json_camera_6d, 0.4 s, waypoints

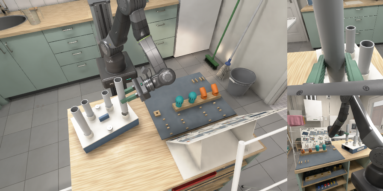R -98 10 787, -90 44 2, -33 -70 64, 33. Base. Camera 800, -5 -67 -74
{"arm": {"position": [-0.098, 0.010, 0.787], "rotation": [-0.294, -0.568, -0.769, -0.327, -0.696, 0.639], "gripper": 0.033}, "base": [0.000, 0.000, 0.000]}

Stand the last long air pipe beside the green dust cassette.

{"arm": {"position": [-0.099, 0.023, 0.801], "rotation": [-0.288, -0.577, -0.764, -0.326, -0.691, 0.645], "gripper": 0.019}, "base": [0.000, 0.000, -0.001]}
